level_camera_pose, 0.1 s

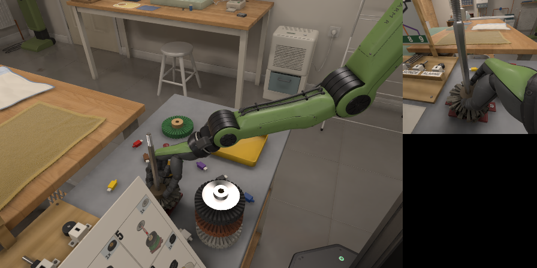R -113 530 443, -34 80 -50, -84 -2 54, 22, tips 16 20 124, 15 70 125, 7 44 65, -10 42 57. Camera 594, -1 63 78, 100 1 0
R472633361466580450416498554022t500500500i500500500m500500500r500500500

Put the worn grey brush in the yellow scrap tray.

R472631361466580450416498554007t499513498i502487497m500501498r500501499
